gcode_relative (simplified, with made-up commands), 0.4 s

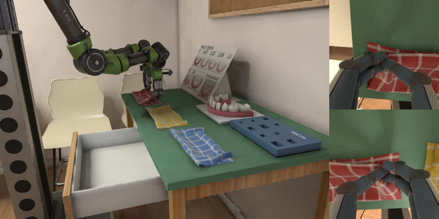R 529 51 819, 0 0 -100, 2 -100 0, 0, tips 0 -7 142, 12 6 144, -12 5 144. L 531 263 820, 1 0 -100, 1 -100 0, 0, tips 0 5 141, 12 -5 144, -12 -5 144. Base. Camera 212 -1199 1147, 26 92 -30, 96 -28 -4

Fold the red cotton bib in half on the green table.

T1 G91 G1 X1.8 Y0.6 Z0.2
T2 G91 G1 X1.9 Y0.2 Z-0.1
